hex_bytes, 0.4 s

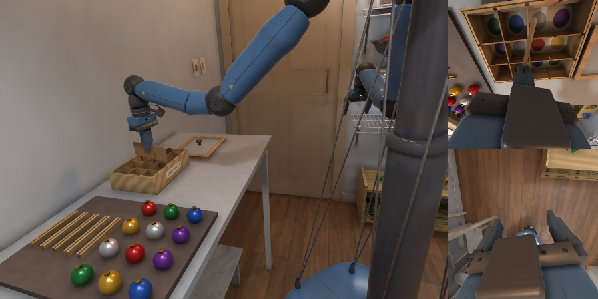R 632 397 1345, 3 94 34, 100 0 -9, 94. L -319 342 949, 1 100 -1, 59 0 81, 2. Base. Camera 477, -4 37 93, 100 9 0

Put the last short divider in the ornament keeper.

800800800800800800000982AFE81C7FA80150DFFF800800800
